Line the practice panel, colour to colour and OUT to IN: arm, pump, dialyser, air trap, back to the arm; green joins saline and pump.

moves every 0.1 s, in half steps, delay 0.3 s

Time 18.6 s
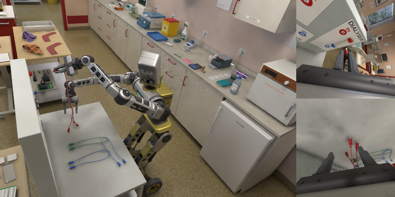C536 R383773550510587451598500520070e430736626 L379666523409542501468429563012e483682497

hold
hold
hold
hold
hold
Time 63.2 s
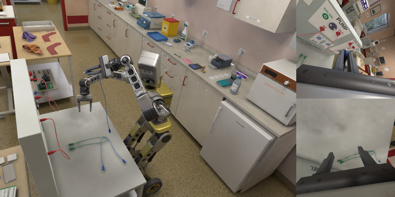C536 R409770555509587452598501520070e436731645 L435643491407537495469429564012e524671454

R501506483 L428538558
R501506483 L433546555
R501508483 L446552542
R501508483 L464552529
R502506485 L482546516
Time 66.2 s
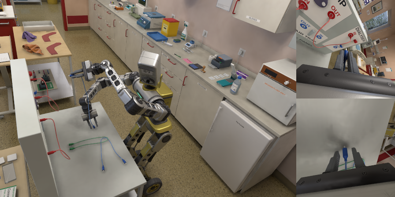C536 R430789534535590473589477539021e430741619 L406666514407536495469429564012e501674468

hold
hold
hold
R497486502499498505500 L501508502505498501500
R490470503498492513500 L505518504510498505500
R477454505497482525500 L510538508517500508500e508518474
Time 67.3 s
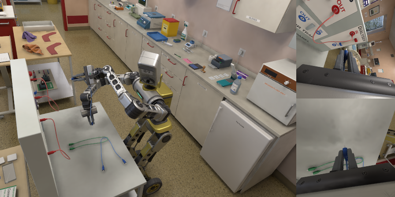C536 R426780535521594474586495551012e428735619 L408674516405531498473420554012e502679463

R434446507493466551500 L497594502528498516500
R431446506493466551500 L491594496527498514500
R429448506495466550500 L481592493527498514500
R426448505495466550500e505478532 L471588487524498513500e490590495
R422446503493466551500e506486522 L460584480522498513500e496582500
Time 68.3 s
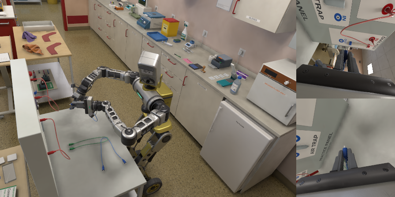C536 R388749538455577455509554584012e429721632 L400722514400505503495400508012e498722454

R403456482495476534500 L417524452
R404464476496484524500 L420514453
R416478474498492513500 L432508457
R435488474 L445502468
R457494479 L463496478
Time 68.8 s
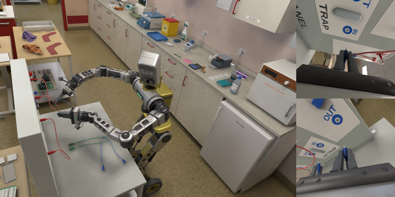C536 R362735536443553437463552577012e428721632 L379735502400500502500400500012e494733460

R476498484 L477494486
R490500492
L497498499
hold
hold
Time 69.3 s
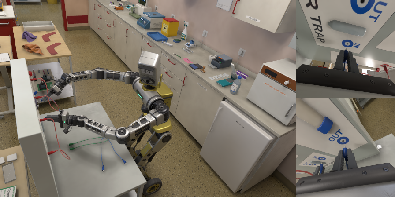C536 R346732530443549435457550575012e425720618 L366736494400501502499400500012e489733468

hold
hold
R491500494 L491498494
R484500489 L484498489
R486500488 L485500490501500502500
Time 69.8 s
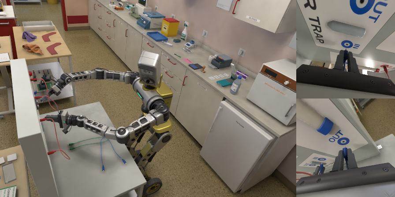C536 R346732530443549435457550575012e425720618 L366736494400500502500400500012e488733468

R488498491 L489500493
R489498493 L489500493
R489500493 L489502490500498500500
R488502491 L487502489
R481504488 L481502484500496500500
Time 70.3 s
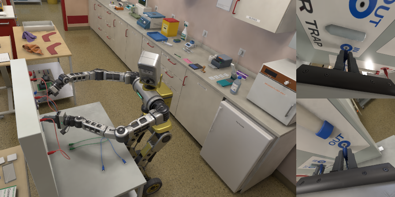C536 R342732528443549435457550575012e425719613 L363736492400500502500400500012e487733471

R477506486498502501500 L478504478
R475508482 L473506474501494497500
R470510481498502504500 L470506469
R467512480498502504500 L466508467
R469512479 L465508465
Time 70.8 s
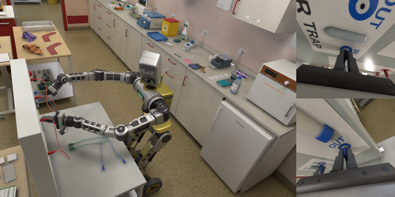C536 R341732527443550435458550575012e425719609 L361736491400500502500400500012e486734473

R474510483 L471508468
R485508490 L484504482500494500500
R493504497500500500500 L493502492500496500500
R500502500 L500498500500498500500
R504500502500500500500 L505498504e504492491
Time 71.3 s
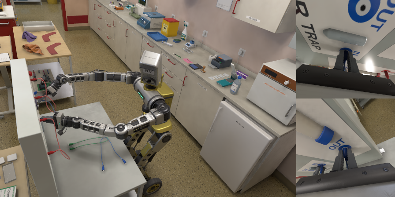C536 R340732526443550435458550575012e425719606 L360736491400500503500400500012e484733475

R504500502 L505498504e501492495
Le501496497
hold
hold
R503498501500500500500 L503498501 B500500500
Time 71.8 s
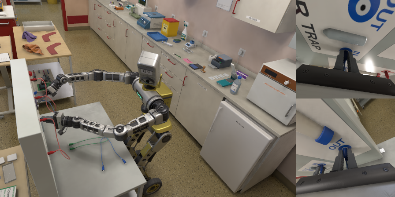C536 R340732526443550435457550575012e424719609 L360736491400500502500400500012e485732472

hold
hold
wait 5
R500498500500500500518 L500498500500500500518
hold
hold
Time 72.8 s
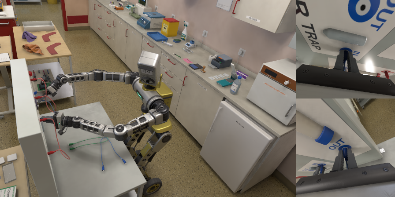C536 R340732526443549435457550575012e424719609 L360736491400500502500400500012e485732472

hold
R504500502 L504500500
R510496508 L512500500
R523494514 L525502499
R549490515 L551504495501500502500
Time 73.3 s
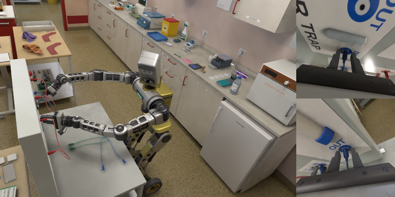C536 R340732526443549435457550575030e424719609 L360736491400500502500400500030e485732473

R575490508500498500500 L575508489502498499500
R599498489504488502500 L596514481503498493500
R609512471510480505500 L607520472506496487540
R612522458518474506500 L610526461508490479500
R608526451525470506500 L609528455508482471500e570454439
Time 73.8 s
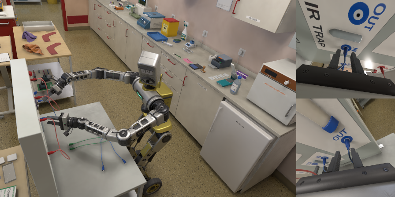C536 R348730529443549435457550575030e425719620 L368736490400500502500400499030e493733462

R605532446532468502500 L608532451505474466500
R603536442535466500500 L608534446503466463500
R601538439536466497500 L607536442502458461500
R599540440535466495500e492478430 L608534439503454463500
R596540439530466496500 L610536438506454464500
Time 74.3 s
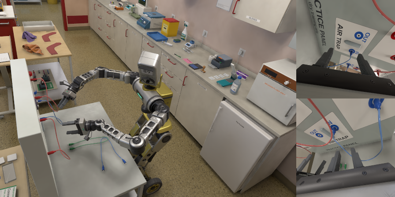C536 R380735518457560432437534570030e426719622 L401743479403521489479402492070e513725444

R594540436523466495500 L610534438510454466500
R592540432511466495500 L608536439518460468500
R591540431501464497500 L607536442528470473500
R592540428491464501500 L604536448540482478500
R590538424481464504500 L598536453549494480500
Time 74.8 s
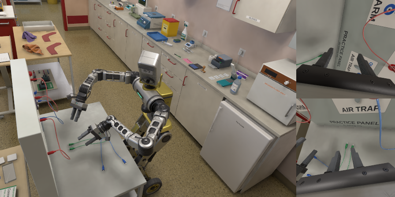C536 R407746501480579442417518554030e424715603 L431753463427553456455415473070e524720438

R587538424473464509500 L584532461550504482500
R584538423468464512500 L571526471547510485500
R583538424466464514500 L561522477544514487500
R580542423467466515500e525550459 L555520478543516486500
R578546425473466517500e530542449 L555518478542516484500
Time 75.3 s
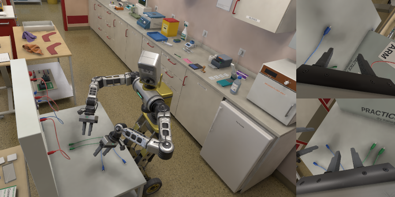C536 R432757480499572431404518521030e427725590 L458762449447581473443443440070e552718434

R574548429479468515500e536538443 L556516480540514481500
R561546442487474513500e535526446 L552514482536512478500
R543544455495482510500 L545514485530508477500
R525534471 L530510491520504483500
R513522483500498500500 L516504495512502488500
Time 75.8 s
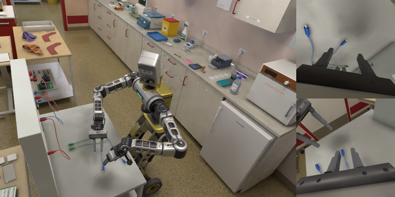C536 R454769459516552416401505484030e435738577 L474768443459590514429478433070e568717437

R503512493
hold
hold
R500502500 L501500502
R501520495
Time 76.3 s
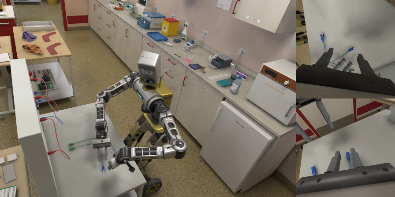C536 R461777452521551417403500476030e441741569 L481769440472591531425500434070e567717436

R504538488
R506546482501502502500
R506546482
R503538486
R501528490
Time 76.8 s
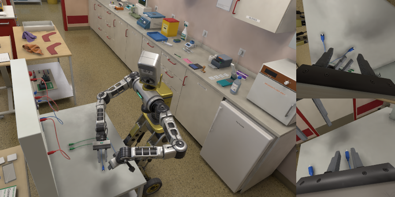C536 R462781451521551417403500476030e443744568 L481769440472591531425500434070e567717436

R501518495
R501510497
hold
hold
R500500500500500500470
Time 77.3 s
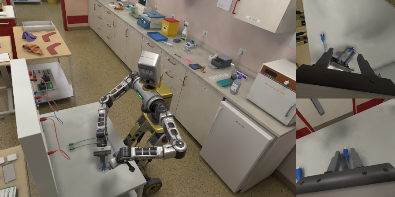C536 R463791447520552417403500477030e448748564 L481769440472591531425500434070e567717436

hold
hold
hold
hold
hold
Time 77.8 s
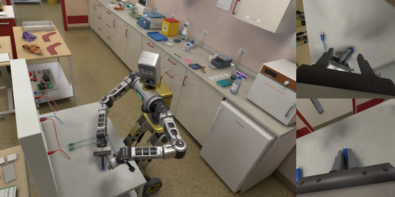C536 R462791447520552417403500477012e448748564 L481769440472591531425500434070e567717436

R500482500 L499500503
R498460501 L497500507
R494428506501502495500 L494498513503500501500
R491400512502506487500 L491496520504500502500
R487386517502508480500 L488496523502500503500
R485382521502512473500 L488496523502500503500
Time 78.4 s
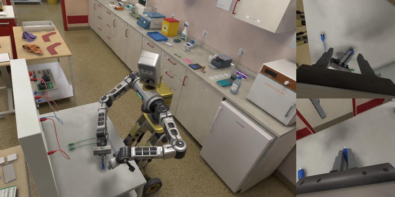C536 R462787447520552417403500477012e447746564 L481769441472591531425500434070e567717436

R480382524503514466500 L487498522504500502500
R477382528503516463500 L488500523504500502500
R475384529503516463500 L487500524
R476384531503516463500e476452526 L487500522501500502500
R475384529503516463500e480448524 L487502522504500502500
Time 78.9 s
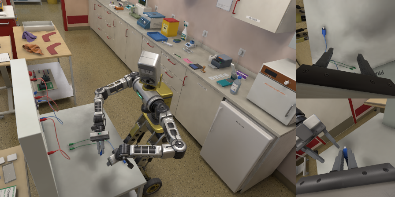C536 R458757452522549416403521487012e437734570 L478769447470589534425500434070e566718436

R477382528503514466500 L487502522
R478382525502514468500 L487502522501500502500e491496496
R480382524502512473500 L487504522501500502500e492496498
R482380520502510476500 L487504522e493498497
R484380517500508481500 L487506522501500502500
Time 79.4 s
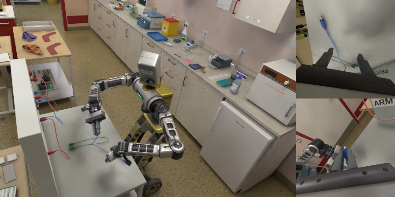C536 R452727460525544414414551501012e431720577 L475769452469588536425500434070e564719435

R488382512502506487500 L486506520501500502500
R492384510500504493500 L488508519503500501500
R495396508500502496500 L487510517
R496412505 L485510518
R497430502 L489510516
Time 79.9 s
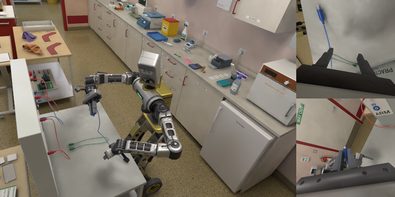C536 R447691466526539412429569510012e432704577 L471770459467587536425500433070e561718435

R498444501 L491508512
R500462500 L492506507
R500476500 L495504503
L498502501
hold
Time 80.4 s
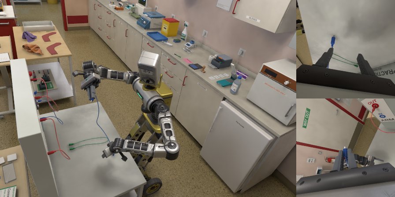C536 R446668467526539412430571511012e438690573 L468773463467587537425500434070e557719434

hold
hold
hold
hold
hold
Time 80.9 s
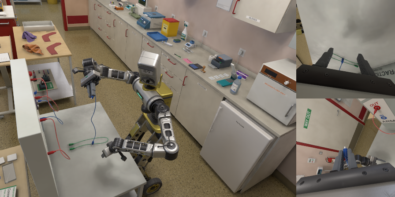C536 R446665467526539412430571510012e439688572 L467773464467587537425500434070e556720434

hold
hold
L463518536508500509500
L429536571517500516500
L419542579518500515500
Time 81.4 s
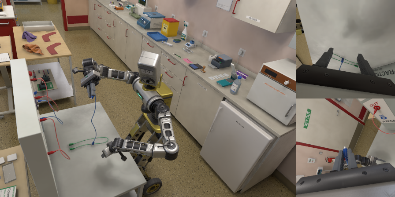C536 R446665467526539411430571510012e439688572 L467773464467587537425500434070e556720434

L425536573517500516500e433530505
L433532567514500515500e440528509
L442528559513500513486e446530512
L449524552511500510500e456530513
L459518544509500506488e459522513
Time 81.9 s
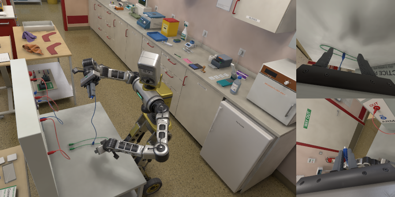C536 R446665467526539411430571511012e439688572 L451781480458577548425500434070e543726435

L467512534505500504500
L474510527501500502492
L482506520
R500498500 L488504512500498500464
L496502505
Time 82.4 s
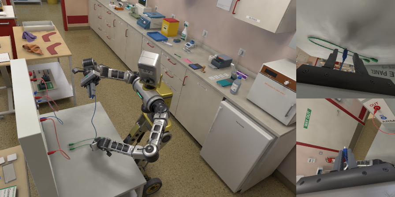C536 R446665467526539411430571510012e439688572 L438787493453569554425500434044e530733438

hold
hold
hold
hold
L500500500
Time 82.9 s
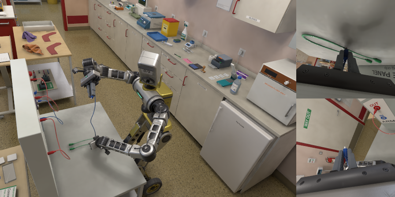C536 R446665467526539411430571510012e439688572 L436788496452569554425500433012e527733439

R498504501500502500500 L501492497497502502500
R494510501500508500500 L502478496494502506500
R483526506500516500500 L510460485485502514500
R470546509500524500500 L518442468469502526500
R459562513500530500500 L525434452459504532500
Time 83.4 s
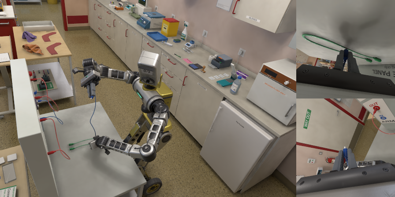C536 R446666467525539411430571511012e439688573 L436787495452570553425498434012e527733439

R454572516500532500500 L529436443456506536500
R451578516500532500500 L529440436455506537500
R448580515500532500500 L526440431453506538500
R447578516500532500500 L524442427453506538500
R447576516502530499500 L521446422456504539500
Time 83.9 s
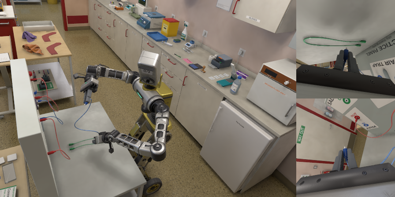C536 R436681470501538408435571529012e432693583 L442771484434568532429457444012e540724435

R444574513502528499500 L516446418456504539500
R443574511500528500500 L510446412453506538500
R441574510500528500500 L502446407455506537500
R438572510500528500500 L491446400455504537500
R437570508500526500500 L476448395458504535500
